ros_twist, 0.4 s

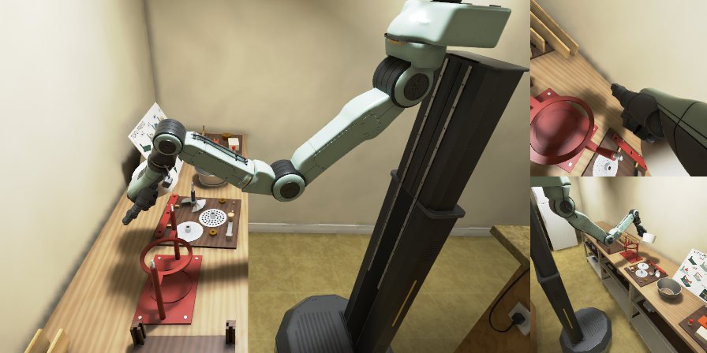R 737 23 233, -26 -16 -95, 96 -11 -24, 0, tips 80 114 95, 30 51 69, 6 54 68, -16 55 75. Base. Camera 559 741 809, -15 -83 -53, -99 13 7

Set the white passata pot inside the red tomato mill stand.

twist: {linear: {x: 0.000, y: 0.000, z: 0.000}, angular: {x: 0.00, y: 0.00, z: 0.00}}
gripper: {position: 0.000}
thumb: {thumb_x: 0.000, thumb_y: 0.000, thumb_z: 0.000}
index: {index_x: 0.000, index_y: 0.000, index_z: 0.000}
middle: {middle_x: 0.000, middle_y: -0.001, middle_z: -0.003}
ring: {ring_x: 0.000, ring_y: -0.001, ring_z: -0.003}
cmd_vel: {linear: {x: 0.000, y: 0.000}, angular: {z: 0.005}}
